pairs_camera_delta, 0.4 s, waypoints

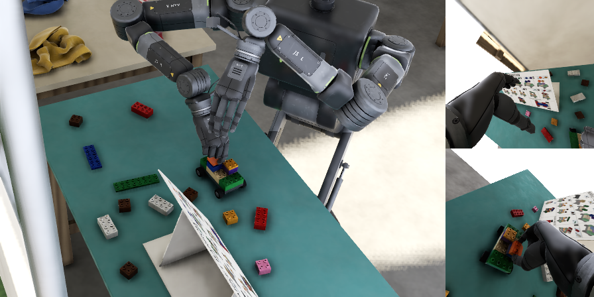R -19 21 1786, -6 72 69, 55 60 -58, 14, tips 14 26 124, 15 67 125, 6 45 62, -11 43 56, -22 41 51. L 5 -78 1450, -8 72 69, 43 -60 67, 96, tips 15 12 123, 21 -106 124, 4 -106 125, -13 -107 122, -28 -104 102. Base. Camera 1341, 8 -72 -69

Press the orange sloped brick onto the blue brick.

R: position x=-1 y=+2 z=+4 rotation rx=+0.6 ry=+0.0 rz=+0.2 grip=-14 thumb thumb_x=+3 thumb_y=+21 thumb_z=-6 index index_x=+3 index_y=-20 index_z=-6 middle middle_x=+0 middle_y=+0 middle_z=+0 ring ring_x=+0 ring_y=+0 ring_z=+0 little little_x=+0 little_y=+0 little_z=+0 | L: position x=+0 y=+0 z=+0 rotation rx=+0.1 ry=+0.0 rz=+0.0
